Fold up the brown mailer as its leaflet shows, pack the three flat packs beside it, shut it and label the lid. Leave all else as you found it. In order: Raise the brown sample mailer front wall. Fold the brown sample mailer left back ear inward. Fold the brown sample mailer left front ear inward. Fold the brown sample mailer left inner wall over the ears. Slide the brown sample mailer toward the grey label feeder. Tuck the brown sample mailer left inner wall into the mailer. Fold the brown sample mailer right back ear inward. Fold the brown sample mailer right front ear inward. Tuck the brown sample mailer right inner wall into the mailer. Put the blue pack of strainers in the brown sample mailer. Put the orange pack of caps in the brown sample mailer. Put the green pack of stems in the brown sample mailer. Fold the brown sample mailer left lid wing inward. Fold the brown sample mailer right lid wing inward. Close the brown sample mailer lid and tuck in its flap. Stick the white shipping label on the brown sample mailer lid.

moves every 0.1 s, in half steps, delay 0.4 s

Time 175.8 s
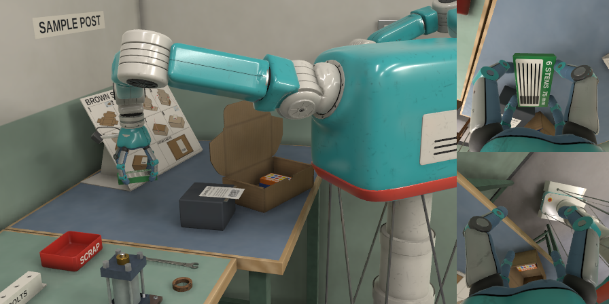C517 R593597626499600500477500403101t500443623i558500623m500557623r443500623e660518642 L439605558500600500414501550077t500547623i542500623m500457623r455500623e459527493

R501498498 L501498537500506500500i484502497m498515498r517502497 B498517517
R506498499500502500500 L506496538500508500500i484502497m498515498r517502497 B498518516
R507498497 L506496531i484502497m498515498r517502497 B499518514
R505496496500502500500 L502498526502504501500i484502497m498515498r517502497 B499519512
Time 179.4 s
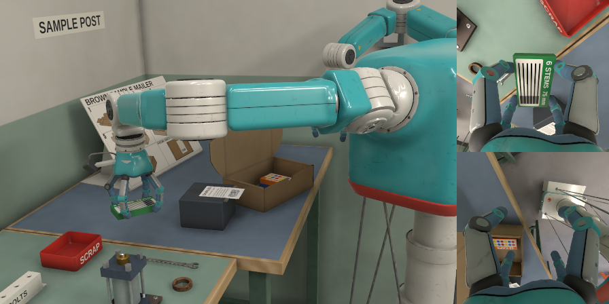C517 R573597606500600500510500401101t500443623i558500623m500557623r443500623e628518647 L446605508500600500404500528077t500547623i541500623m500457623r456500623e484539448

L529496525500496500500i485503497m497514498r517503497
L570496565500488500500i485503497m497514498r517503497
L601494586500482500500i485503497m497514498r517503497
L608490591500480500500i485503497m497514498r517503497
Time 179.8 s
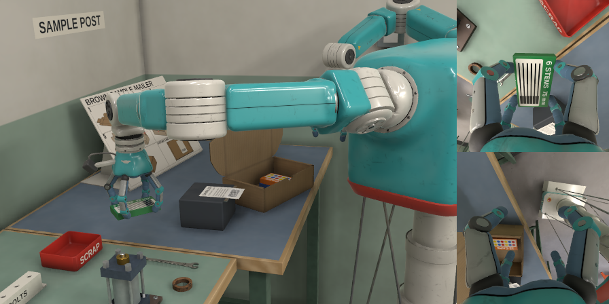C517 R573596606500600500510500401101t500443623i558500623m500557623r443500623e628518647 L446605508500600500404500528077t500547623i541500623m500457623r456500623e484539448

L605494594500482500500i485503497m497514498r517503497
L604496596500484500500i485503497m497514498r517503497
L604494596500484500500i485503497m497514499r517503498
R501498498 L601494596500486500500i485503497m497514499r517503498
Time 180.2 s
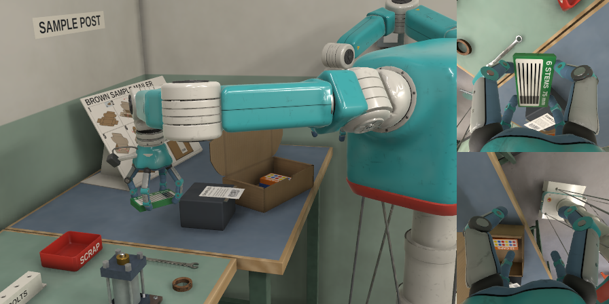C517 R573596606500600500510500401101t500443623i558500623m500557623r443500623e628518647 L458605520500600500402500521077t500547623i541500623m500457623r456500623e482541452

L600496598501488498500i485503497m497514498r517503497e495522613
L600498602501490498500i485503497m497514498r517503497e504516619
L597500603500492500500i485503497m497514498r517503497
L597500603500494500500i485503497m497514498r517503497
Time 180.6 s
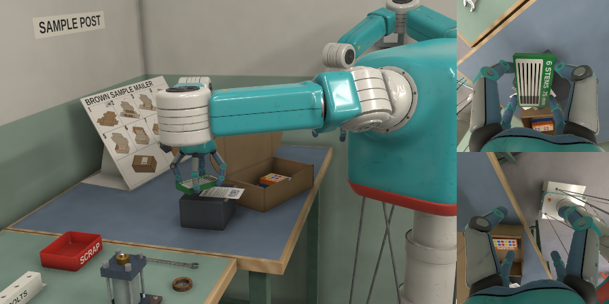C517 R573597606500600500510500401101t500443623i558500623m500557623r443500623e628518647 L482604541500600500400500508077t500547623i541500623m500457623r456500623e478547468

L595498602500494500500i485503497m497514498r517503497
L594500603501494498500i485503497m497514498r517503497
L593506605t500489499i485503497m497514498r517503497
L587516603502496501500i485503497m497514498r517503497
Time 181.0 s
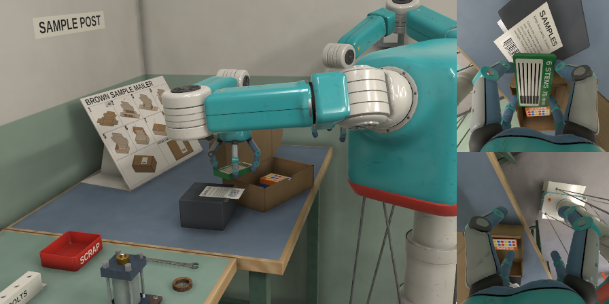C517 R573597606500600500510500401101t500443623i558500623m500557623r443500623e628518647 L503604563500600500400500501077t500547623i541500623m500457623r456500623e479551495

L562540576i485503497m497514498r517503497
L532572539i485503497m497514498r517503497
L508580510t500490499i485503497m497514498r517503497
L500564500i485503497m497514498r517503497
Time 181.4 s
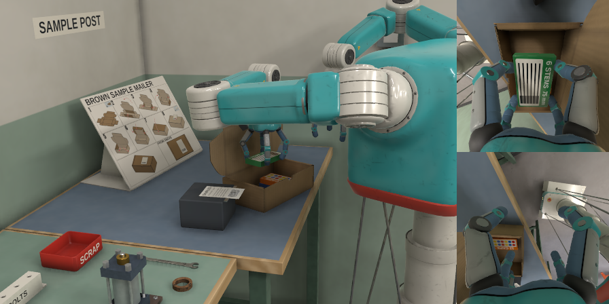C517 R573597606500600500510500401101t500443623i558500623m500557623r443500623e628518647 L521605583500600500400500497077t500547623i541500623m500457623r456500623e490554522

L501538498i485503497m497514498r517503497
L501514498i485503497m497514498r517503497
Li485503497m497514498r517503497
Li485503497m497514498r516503497
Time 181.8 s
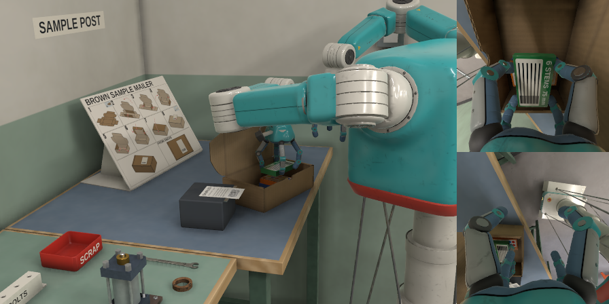C517 R573597606500600500510500401101t500443623i558500623m500557623r443500623e628518647 L532616597499600500400499496077t500547623i541500623m500457623r456500623e499560532

Li486503498m497513499r516503498
Lt500495499i493501499m499506499r508501499
L501500498t500501500i500500501m500499500r500500501
Lt500502500i502500500m500498500r498500500
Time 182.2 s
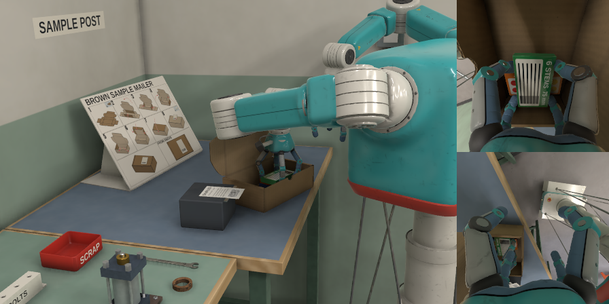C517 R573597606500600500510500401101t500443623i558500623m500557623r443500623e628518647 L532623597500600500400500496077t500547623i541500623m500457623r456500623e500563532

Lt500503500i503500500m500497500r497500500
L499498497t500503500i503500499m500496500r497500499
L499496497t500508500i512500500m500489500r492500500
L501494498t500516500i520500500m500481500r483500500
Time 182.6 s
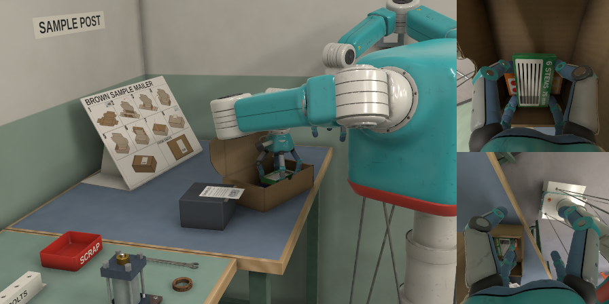C517 R573597606500600500510500401101t500443623i558500623m500557623r443500623e628518647 L532623597500600500400500496078t500547623i542500623m500456623r455500623e500563532

Lt500511500i516500500m500482499r486500500
L498460492t500505500i508500500m500491500r492500500
L494408481m500499500
R476504500500502500500 L478398451r501500500
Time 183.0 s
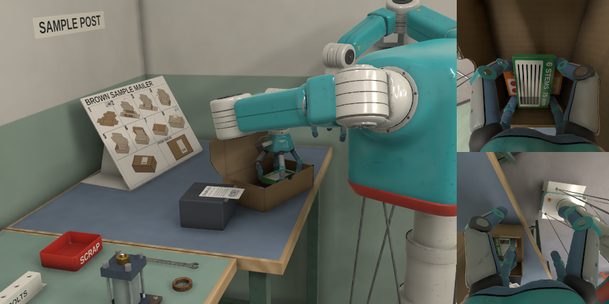C517 R573597606500600500510500401101t500443623i558500623m500557623r443500623e628518647 L532624597500600500400500496084t500551623i546500623m500453623r451500623e500563532

R436514502500506500500 L459430411
R407520497500508500500 L443460386
R401520493500508500500 L438470378
R405522486500506500500 L439472376
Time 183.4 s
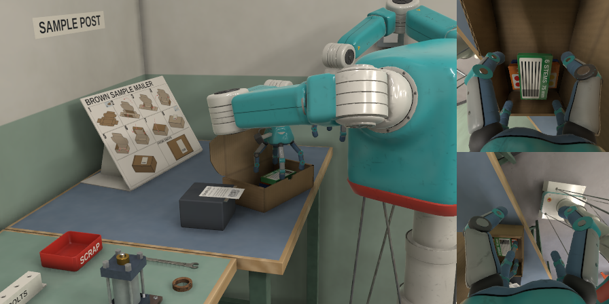C517 R573597606500600500510500401101t500443623i558500623m500557623r443500623e628518647 L531618596500600500400500496113t500562623i562500623m500436623r438500623e497558531

R410524475 L441472377
R410524465502502501500 L439472376
R410522458 L438474378
R438516467 L457480410
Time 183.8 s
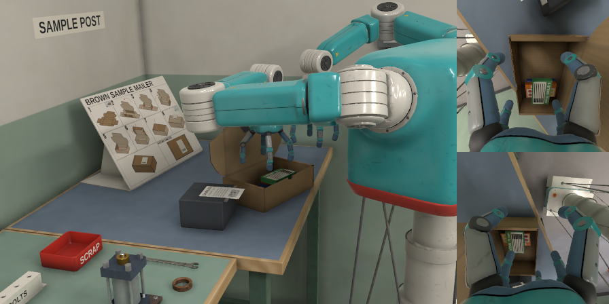C517 R555601606500600499505499400101t500443623i558500623m500557623r443500623e614524642 L520603573500600501400500496111t500562623i562500623m500438623r438500623e484553510

R474506485 L482488459
hold
hold
hold
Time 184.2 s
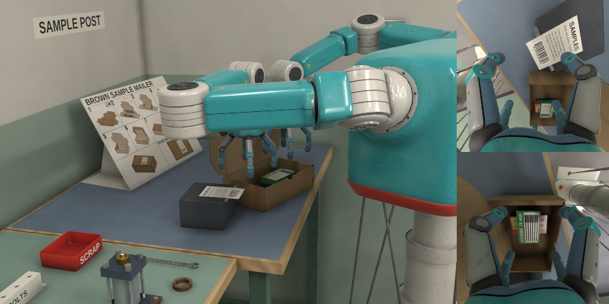C517 R535607599501600500504500400101t500443623i558500623m500557623r443500623e597531630 L506598546500600501400500496111t500562623i562500623m500438623r439500623e477547480

hold
hold
L502498501500502500500
hold
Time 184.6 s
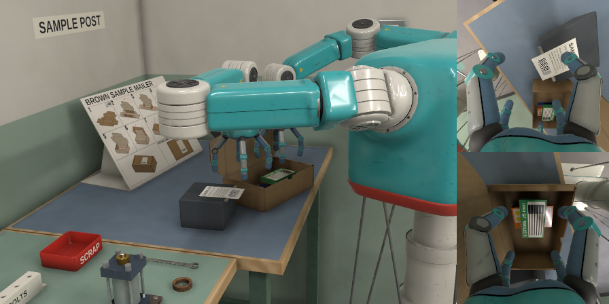C517 R532608598500600500503500400101t500443623i558500623m500557623r443500623e595533627 L504597541500600500400500496111t500562623i562500623m500438623r439500623e477545474

R503496499
R503496499
hold
Lt500491500i491500500m500510500r497500501
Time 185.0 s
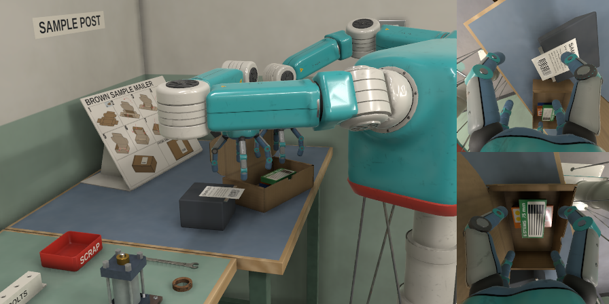C517 R532608598500600500503500400101t500443623i558500623m500557623r443500623e595533627 L504597541500600500400500496111t500562623i562500623m500438623r439500623e477545474

Lt500472502i481500502m500520502r487500497
Lt500475503i485500502m500515502r481500493
Lt500476501i481500500m500519500r481500492
Lt500468490i481500498m500519498r482500490
